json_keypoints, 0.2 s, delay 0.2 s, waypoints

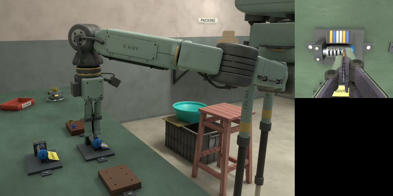R 760 -300 892, 0 0 -100, 32 95 0, 0. Camera 1151 274 1158, -71 -66 -25, -68 73 0
{"arm": {"points": [760.2, -299.9, 1012.3, 756.9, -309.6, 892.3, 763.4, -290.2, 892.3]}}

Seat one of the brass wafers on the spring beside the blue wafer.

{"arm": {"points": [760.2, -300.0, 1006.3, 757.0, -309.5, 886.3, 763.3, -290.5, 886.3]}}
